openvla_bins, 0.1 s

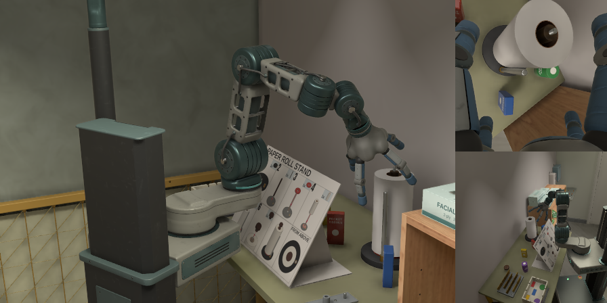R 398 54 1674, 46 67 58, 67 17 -72, 157, tips 0 -89 159, 98 0 156, 0 87 160, -97 0 156. Base. Camera 808, -3 -96 -28

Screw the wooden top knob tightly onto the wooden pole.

128 128 128 128 128 128 255 128 128 128 128 128 128 128 128 128 128 128 128 128 128 128
